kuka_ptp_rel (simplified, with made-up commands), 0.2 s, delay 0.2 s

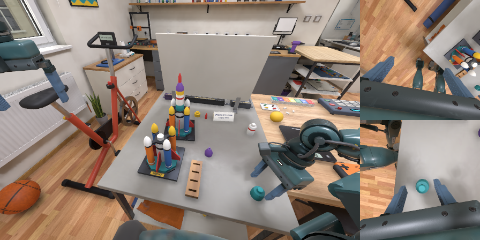R joints 82 109 -96 141 -85 70 -53, 234 -328 73, 3 28 -96, 99 -14 -2, 60. L joints 120 39 -97 83 -68 105 -135, 486 218 324, 0 0 -100, 0 -100 0, 110. Torso joints 326. Base. Camera 112 -26 487, 75 -24 -62, -30 -95 0

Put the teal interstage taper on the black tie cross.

R: PTP_REL {A1 -0.03, A2 0.13, A3 -0.06, A4 0.04, A5 -0.04, A6 -0.06, A7 -0.10}
L: PTP_REL {A1 0.03, A2 0.01, A3 0.01, A4 0.05, A5 0.01, A6 0.01, A7 0.04}
